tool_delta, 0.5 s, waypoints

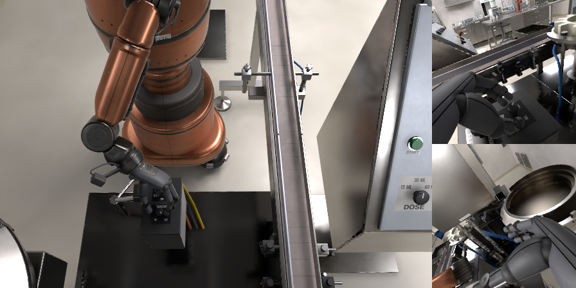R -477 554 500, 90 24 -37, -43 28 -86, 81, tips 13 -10 103, 18 89 104, 3 90 105, -11 90 102. L -129 833 253, 4 81 -58, -100 8 4, 28, tips 13 -18 105, 20 -58 105, 5 -58 105, -9 -34 55. Camera 1842, 0 89 45, 100 0 0

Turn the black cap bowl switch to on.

R500500500500500500500 L499500504500500500483t499491500i500509500m500510500r500500500
